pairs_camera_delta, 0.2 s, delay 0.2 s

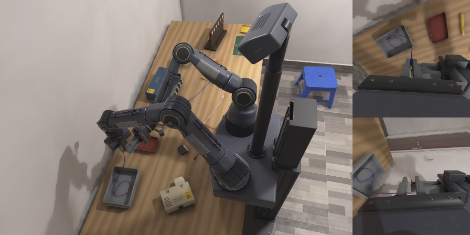R -216 151 1289, -55 78 -30, -17 -46 -87, 20. L -244 144 1287, 11 58 81, 66 -65 38, 7. Base. Camera 1372, -12 -58 -80

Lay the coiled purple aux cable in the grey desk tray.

R: position x=+28 y=-41 z=+16 | L: position x=+1 y=+4 z=-1 rotation rx=-0.1 ry=+1.9 rz=+2.4 grip=-7
